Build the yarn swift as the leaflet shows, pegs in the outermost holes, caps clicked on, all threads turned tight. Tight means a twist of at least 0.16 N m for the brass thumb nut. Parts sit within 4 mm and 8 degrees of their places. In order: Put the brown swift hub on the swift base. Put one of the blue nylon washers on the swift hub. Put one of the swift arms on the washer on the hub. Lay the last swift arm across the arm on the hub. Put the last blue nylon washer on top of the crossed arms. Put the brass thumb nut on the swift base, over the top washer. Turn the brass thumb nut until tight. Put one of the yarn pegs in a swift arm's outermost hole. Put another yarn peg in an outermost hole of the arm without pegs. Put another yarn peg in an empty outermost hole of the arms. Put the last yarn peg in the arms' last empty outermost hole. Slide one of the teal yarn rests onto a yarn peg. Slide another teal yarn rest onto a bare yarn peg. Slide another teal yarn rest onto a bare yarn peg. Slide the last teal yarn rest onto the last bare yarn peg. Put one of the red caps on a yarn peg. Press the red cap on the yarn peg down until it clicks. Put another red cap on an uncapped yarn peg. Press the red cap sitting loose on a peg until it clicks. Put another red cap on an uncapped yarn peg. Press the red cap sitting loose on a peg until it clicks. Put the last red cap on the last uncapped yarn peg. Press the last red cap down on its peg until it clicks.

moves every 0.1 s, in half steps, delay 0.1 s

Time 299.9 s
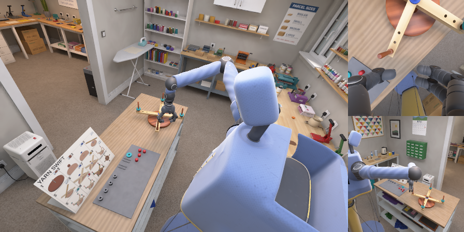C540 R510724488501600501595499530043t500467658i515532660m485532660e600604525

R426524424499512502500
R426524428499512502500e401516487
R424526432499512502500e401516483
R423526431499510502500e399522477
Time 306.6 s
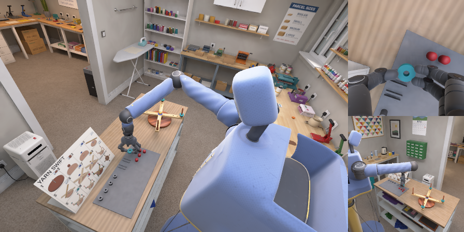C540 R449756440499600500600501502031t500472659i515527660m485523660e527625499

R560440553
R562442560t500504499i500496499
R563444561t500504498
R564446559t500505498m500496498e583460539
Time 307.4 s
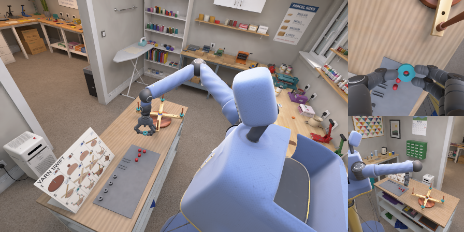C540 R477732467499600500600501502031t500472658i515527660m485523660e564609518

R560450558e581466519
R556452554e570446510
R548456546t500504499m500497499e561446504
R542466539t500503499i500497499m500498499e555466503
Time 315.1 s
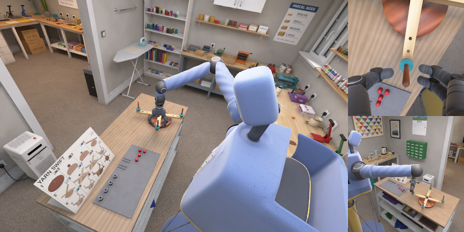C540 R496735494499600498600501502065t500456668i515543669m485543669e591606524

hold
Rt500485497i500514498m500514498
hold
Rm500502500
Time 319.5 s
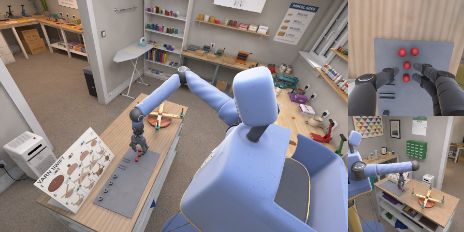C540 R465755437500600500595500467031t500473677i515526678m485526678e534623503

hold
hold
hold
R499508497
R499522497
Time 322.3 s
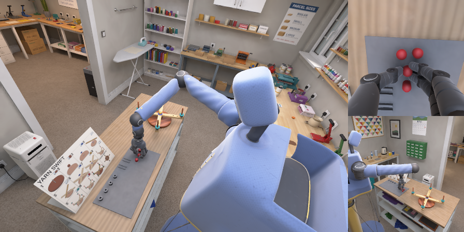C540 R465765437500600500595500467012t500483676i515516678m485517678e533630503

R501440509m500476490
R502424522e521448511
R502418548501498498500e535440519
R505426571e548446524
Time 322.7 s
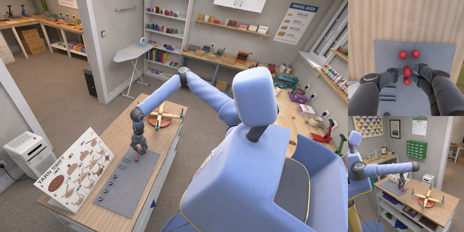C540 R465752441500600500595500468011t500483676i515516677m485517678e538619506

R504440588501496498500e556454528
R507458598e556468526
R506466604499496497500
R506472604501494498500
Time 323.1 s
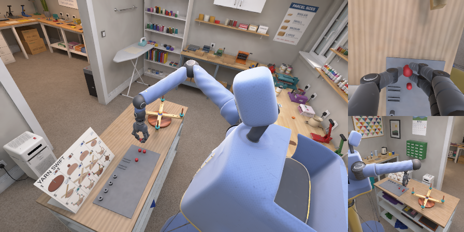C540 R466741458501600500595499470011t500483676i515516677m485517678e548612511

R509474603500494500500
R511476604501494498500
R515476606503494499500e538480512
R515476606503496499500
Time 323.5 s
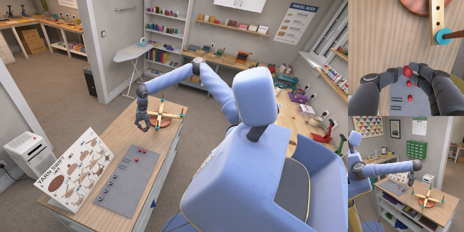C540 R467735485502600499597498475011t500483676i515516677m485517678e561607516

R517474605501496498500
R521474602501494498500
R522474602502494501500
R524476603502494501500e526490506
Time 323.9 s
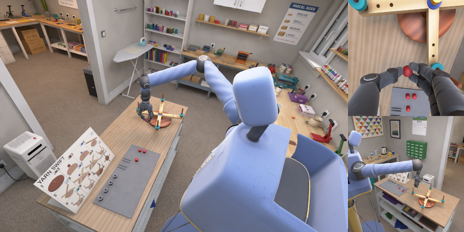C540 R471730509503600499598497479011t500483676i515516677m485517678e570604519

R527476602501494498500e520490504
R527474598501494498500e516490502
R530474599503496499500
R534474601503496499500
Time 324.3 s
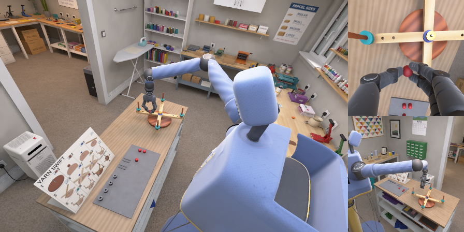C540 R476725532503600499599497483011t500483676i515516677m485517678e575601520

R535474599501494498500
R537474600501494498500
R538476596503494499500e498496499
R543476596503496499500e496496498
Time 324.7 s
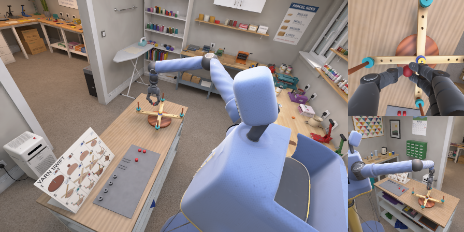C540 R484720555504600499599496487011t500483676i515516677m485517678e578599520

R543474594501496498500e493500497
R542474591501496498500
R540478586503496499500
R538482576503496499500
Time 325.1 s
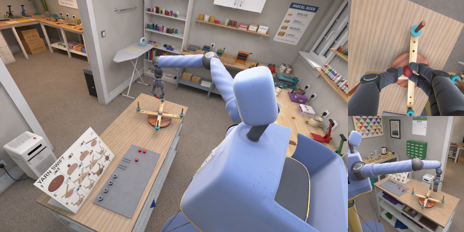C540 R493716577505600499599495491011t500483676i515516677m485517678e577598520

R531486565
R525490554503498499500
R521496539
R515502526
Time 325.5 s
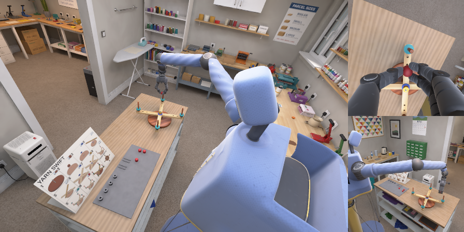C540 R499714592505600499600495493011t500483676i515516677m485517678e574600519

R510504513
R504504502
hold
hold
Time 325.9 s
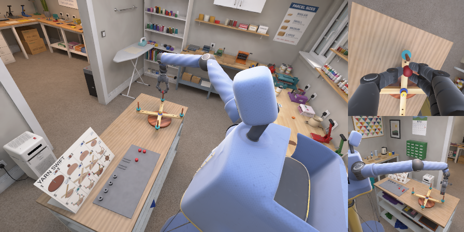C540 R501716595505600500600495493011t500483676i515516677m485517678e574601519

hold
hold
Rt500527487i500476489m500475489
hold
R500496494
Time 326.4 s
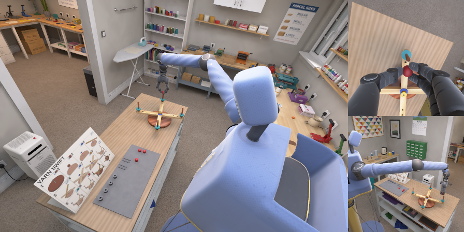C540 R501715595505600500600495493011t500483676i515516677m485517678e574601519

hold
hold
hold
hold
R502496496
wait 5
R501496498
R502498501
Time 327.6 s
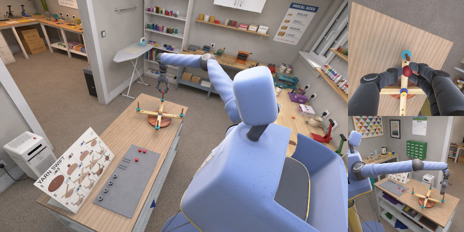C540 R501715594505600500600495493011t500483676i515516677m485517678e574601519

R505502509
R506504516499500502500
R506506518
R506506516501500503500
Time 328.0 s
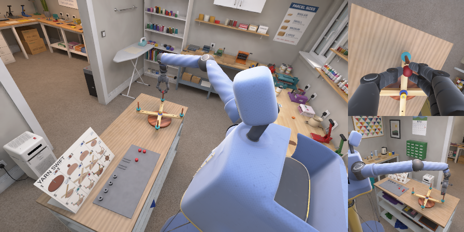C540 R501716598504600499600496492011t500483676i515516677m485517678e571604519

R505502509
R505500504
R501500498
R502502496
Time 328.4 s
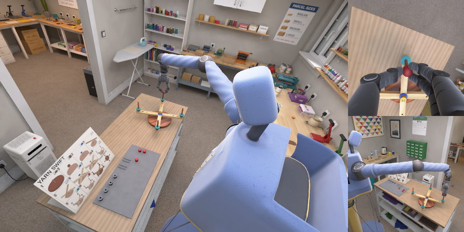C540 R502718600503600500600497493011t500483676i515516677m485517678e571605519

R502504496
R502506496t500525488i500478490m500478490
R502504494t500521491i500481492m500480492
R502504494t500519492i500483492m500482493
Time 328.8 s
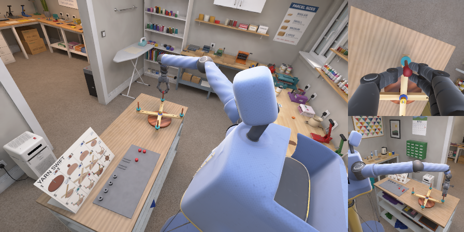C540 R502720601503600500600497493011t500483676i515516677m485517678e571606519

Rt500517493i500484493m500484493
Rt500516494i500485494m500485494
Rt500515494i500486494m500486494
Rt500514494i500487495m500487495
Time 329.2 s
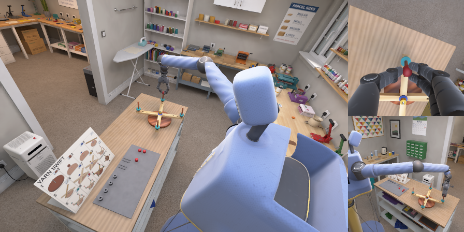C540 R502721600503600500600497493012t500482676i515516677m485517678e571606520

Rt500514495i500488495
Rt500513495m500488496
Rt500510497i500491497m500491497
Rt500504499i500497499m500497499
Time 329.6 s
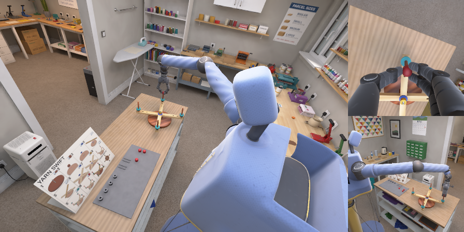C540 R502721600503600500600497493012t500482677i515515677m485517678e571606520

Rt500499500i500501500m500501500
Rt500498499i500502500m500502500
Rt500497499i500503500m500503500
Rt500497500i500504500m500504500
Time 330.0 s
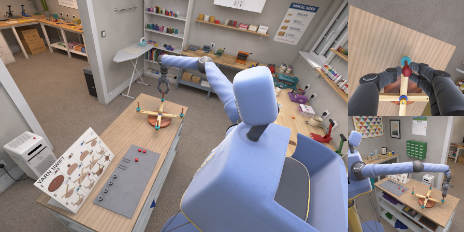C540 R502721600503600500600497493017t500479677i515518678m485519678e571606520

Rt500496500i500506500m500505500
Ri500504500m500503500
hold
hold
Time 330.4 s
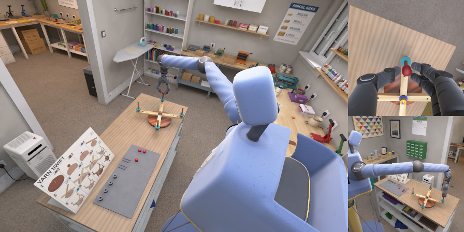C540 R502721600503600500600497493026t500475677i515523678m485523678e571606520

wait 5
R502492496
R502486496t500504500i500496500m500496500
R502480494t500505500m500495500
R502478494t500505500i500496500
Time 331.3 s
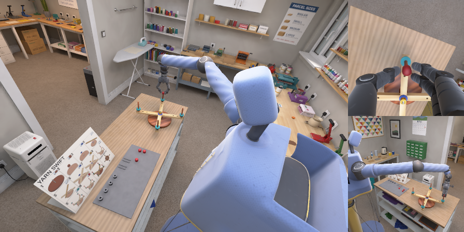C540 R502719601503600500600497493023t500476677i515521678m485522678e571605519

R502478494500500504500t500505500i500496500m500495500
R500480494501500509500t500505500i500496500m500495500
R502484494501500507500t500505500i500496500m500495500
R502488494t500505500i500496500m500495500
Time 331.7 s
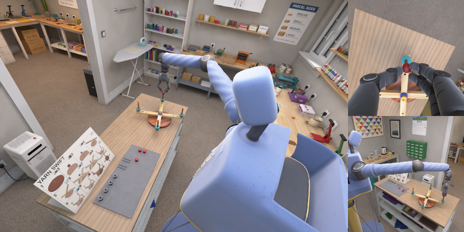C540 R502715600499600500600501493011t500483677i515517678m485516678e577603521

R500492496t500505500i500496500m500495500
Rt500505500i500496500m500495500
Rt500505500i500495500m500495500
Ri500495500m500496500
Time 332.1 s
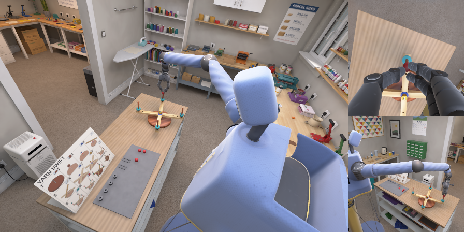C540 R502715600499600501600501493000t500489677i515512678m485510678e577603521

Ri500495500
Rt500503499i500498499m500497499
Rt500508496i500495497m500494497
R500500496t500510496i500495497m500493497
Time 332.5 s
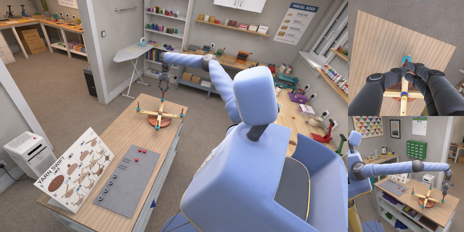C540 R502715600499600500600501493000t500492676i515507677m485507678e577602521

R500504496t500506498i500497499m500495498
R501506498497500501500t500501500i500501501m500499500
R502506501495500502500
R503510503494500500500
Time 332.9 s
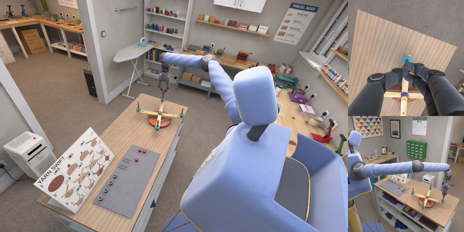C540 R502716601499600500600501493000t500494676i515507677m485506678e576604521

R502510505494500500500t500501500
R501510503496500500500
R504510502496500500500
R506510500496500500500
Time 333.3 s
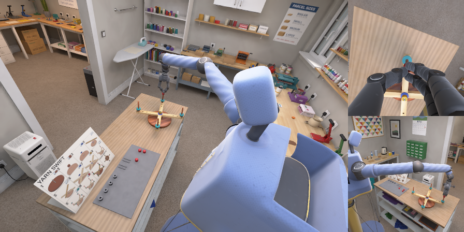C540 R502719602499600495600501493000t500493676i515508678m485507678e570608519

R505514498496500500500t500501499
R506518496
R504522495498500499500t500502499i500500501m500499500
R506524496t500503499i500500501m500498500
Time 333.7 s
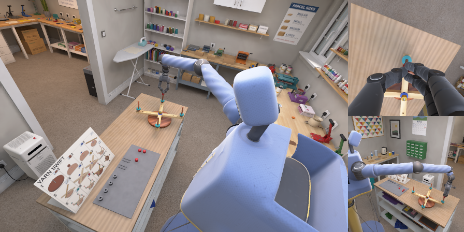C540 R502720603498600492600501493000t500493676i515506676m485505677e565611518

R505524493498500499500t500504499
hold
hold
R503524493
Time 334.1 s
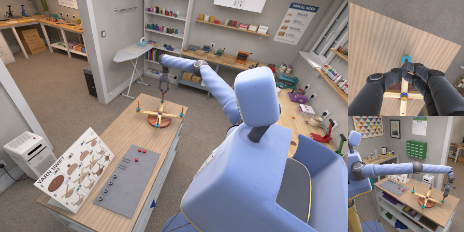C540 R503721604498600491600501493000t500492676i515505676m485505677e563613518

hold
R503522493
R503516493
R502510490
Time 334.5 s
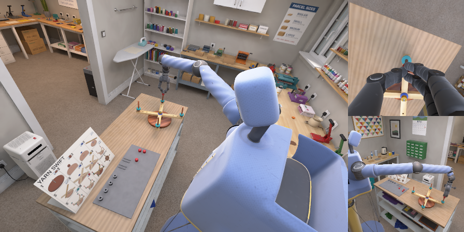C540 R503721604498600491600501493000t500492676i515505676m485505677e562613517

R500504489503500499500
R500500489
R502494490504500500500t500503499i500501501m500499500
R500488489t500502499
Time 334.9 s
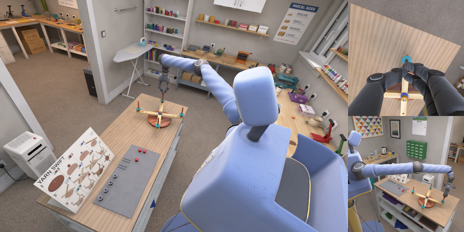C540 R502720603498600492600501493000t500493676i515505676m485505677e566610519

R504484486504500500500i500501501m500499500
R501480483507500499500
R502474484509500499500
R501472483509500499500t500501499m500499499
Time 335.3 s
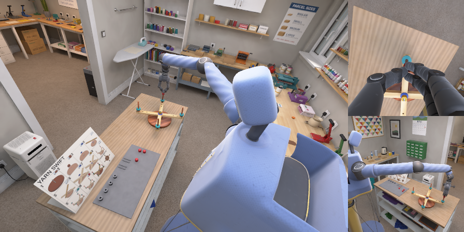C540 R502717602499600497600501493000t500493676i515507677m485506678e574605520

R501468487t500496500i500505501m500504500
R498462488t500487501i500513501m500513501
R490456476500502500500t500481500i500518500m500518500
R482456454500506500500t500484500m500516500
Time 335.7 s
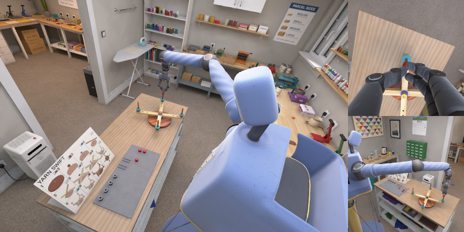C540 R502711600499600500600501493000t500488677i515512678m485510678e577601520

R474468426500512500500
R467484406500518500500e519490501
R461502397498522499500e509496499
R459510396498524499500e502506501
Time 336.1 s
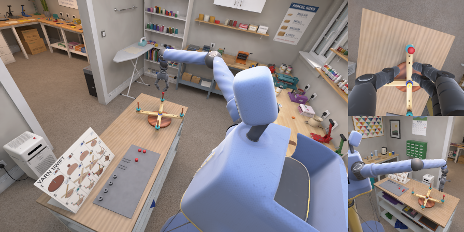C540 R496705586499600501599501484030t500473677i515525678m485525678e584595521

R461516397498524499500
R463520396497526501500
R466520395497526501500
R468518396498526499500
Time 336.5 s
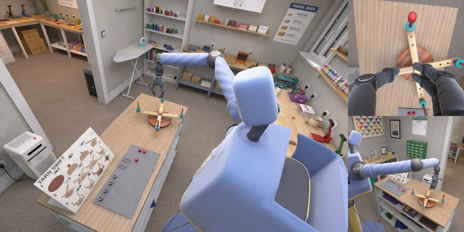C540 R488709563499600501594501466031t500472677i515526678m485526678e586596521

R468520394498528499500
R471522393500528500500e482520501
R474524396499528502500e480518500
R477524395497528501500e476504496
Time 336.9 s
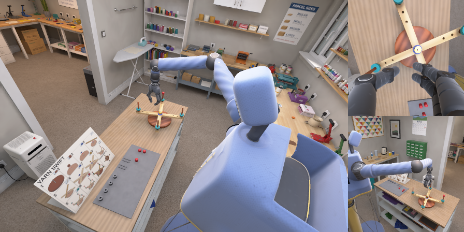C540 R482714541500600501585501447031t500472677i515526678m485526678e585600522

R479526394498530499500e468498493
R479526394498530499500e472504495
R483528391497530501500e473518497
R486528392497528501500
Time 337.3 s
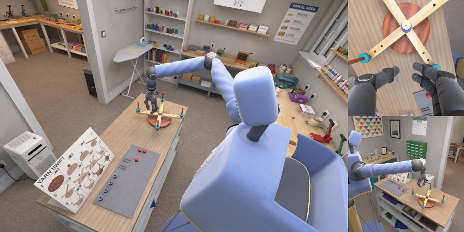C540 R476721515500600501569500427031t500472677i515526678m485526678e578600520

R489528396500528500500
R490532394500528500500
R490532394498526499500
R494532396498526499500e460526492
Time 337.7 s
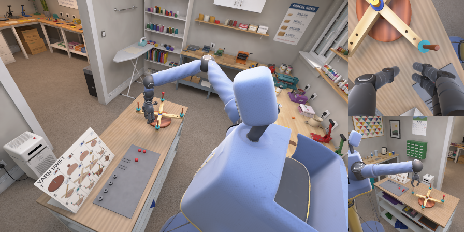C540 R474729492500600501552501414031t500472677i515526678m485526678e570606519

R496532394500526500500
R498532395500526500500
R499536398497524501500
R500540400497522501500
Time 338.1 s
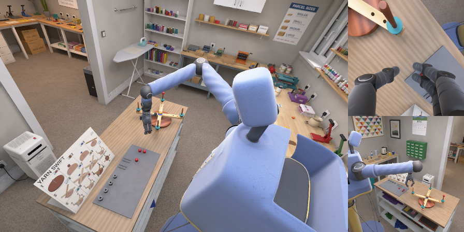C540 R474735472500600501536501407031t500472677i515526678m485526678e562610517

R500542411500520500500e452536484
R500542422500516500500
R500542437498510499500
R500540454498506499500
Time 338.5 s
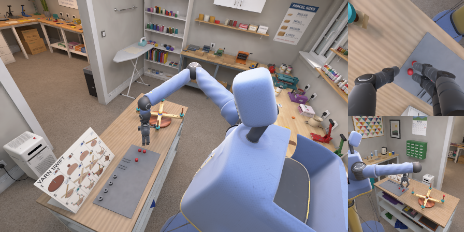C540 R474746451500600500521500402031t500472677i515526678m485526678e549620512

R500536474
R501528487499500502500
R502516494
R502508496
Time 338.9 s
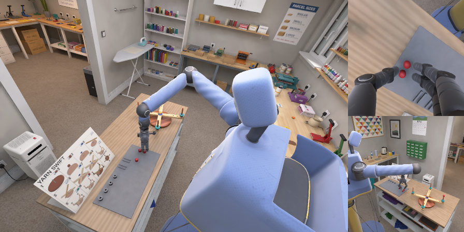C540 R474754447500600500519500402031t500472677i515526678m485526678e547625511

hold
hold
hold
R501498498
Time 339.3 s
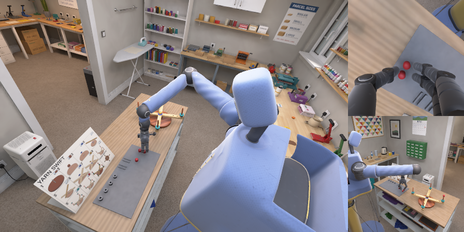C540 R474755447500600500519500402031t500472677i515526678m485526678e547626511

hold
R500500500
hold
R501498498
hold
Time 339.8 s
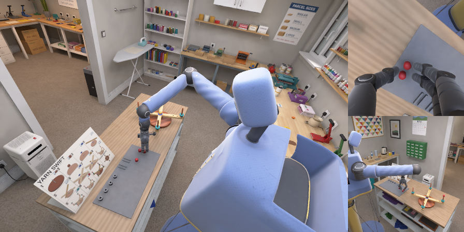C540 R474755447500600500519500402031t500472677i515526678m485526678e547626512

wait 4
R500508496
R500522496
R500532496e492520499
R501536498
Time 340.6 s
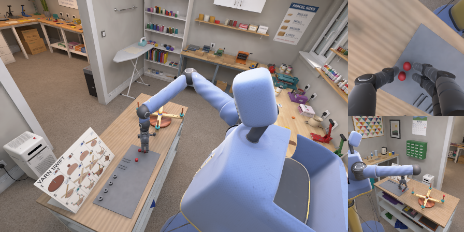C540 R474759447500600500519500402031t500472677i515526678m485526678e546629511

R501530498
R502522496
R499508497
hold
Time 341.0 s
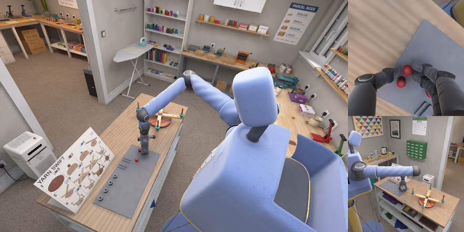C540 R474765447500600500519499402031t500472677i515526678m485526678e546632511

Rt500504500i500497500m500496500
Rt500512500i500489500m500488500
Rt500505499i500497500m500496499
Rt500517494i500487496m500487496
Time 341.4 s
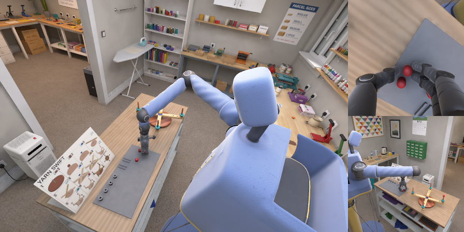C540 R474765447500600500519500402019t500479677i515520678m485520678e546632511

Rt500526487i500479491m500479491
Rt500528486i500476490m500477490
Rm500479491
hold
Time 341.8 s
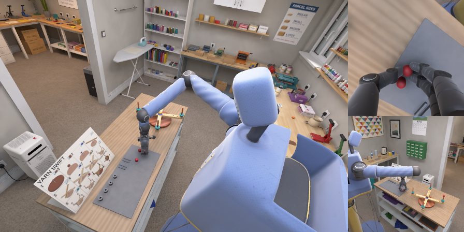C540 R474765447500600500519500402011t500483675i515518677m485515676e546632511

Rm500481492
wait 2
R501484498
R500468500
R496450509
R492436525500502500500
